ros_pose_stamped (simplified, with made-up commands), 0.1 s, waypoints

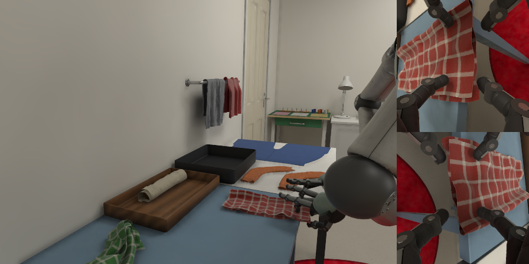R 339 -115 8, 63 46 -63, 71 0 71, 38, tips 0 -29 145, 23 101 131, 0 27 147, -23 103 129. L 340 -24 8, 63 -45 -64, -71 0 -71, 38, tips 0 29 145, 23 -102 129, 0 -27 146, -23 -101 131. Camera 283 869 448, 43 -88 -19, -90 -44 0
right_pose: {position: {x: 0.3387, y: -0.1150, z: 0.0079}, orientation: {x: 0.571, y: 0.698, z: 0.418, w: 0.110}}
right_gripper: {position: 0.0378}
right_thumb: {thumb_x: 0.0000, thumb_y: -0.0287, thumb_z: 0.1450}
right_index: {index_x: 0.0230, index_y: 0.1006, index_z: 0.1311}
right_middle: {middle_x: 0.0000, middle_y: 0.0267, middle_z: 0.1466}
right_ring: {ring_x: -0.0230, ring_y: 0.1030, ring_z: 0.1289}
left_pose: {position: {x: 0.3397, y: -0.0240, z: 0.0080}, orientation: {x: -0.573, y: 0.699, z: -0.412, w: 0.113}}
left_gripper: {position: 0.0380}
left_thumb: {thumb_x: 0.0000, thumb_y: 0.0287, thumb_z: 0.1453}
left_index: {index_x: 0.0230, index_y: -0.1022, index_z: 0.1292}
left_middle: {middle_x: 0.0000, middle_y: -0.0270, middle_z: 0.1465}
left_ring: {ring_x: -0.0230, ring_y: -0.1010, ring_z: 0.1306}

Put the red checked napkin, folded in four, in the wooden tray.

right_pose: {position: {x: 0.3385, y: -0.1153, z: 0.0076}, orientation: {x: 0.574, y: 0.698, z: 0.416, w: 0.104}}
right_gripper: {position: 0.0292}
right_thumb: {thumb_x: 0.0000, thumb_y: -0.0237, thumb_z: 0.1450}
right_index: {index_x: 0.0230, index_y: 0.1023, index_z: 0.1294}
right_middle: {middle_x: 0.0000, middle_y: 0.0217, middle_z: 0.1466}
right_ring: {ring_x: -0.0230, ring_y: 0.1030, ring_z: 0.1290}
left_pose: {position: {x: 0.3387, y: -0.0235, z: 0.0072}, orientation: {x: -0.576, y: 0.700, z: -0.409, w: 0.107}}
left_gripper: {position: 0.0288}
left_thumb: {thumb_x: 0.0000, thumb_y: 0.0227, thumb_z: 0.1453}
left_index: {index_x: 0.0230, index_y: -0.1023, index_z: 0.1291}
left_middle: {middle_x: 0.0000, middle_y: -0.0220, middle_z: 0.1465}
left_ring: {ring_x: -0.0230, ring_y: -0.1030, ring_z: 0.1286}
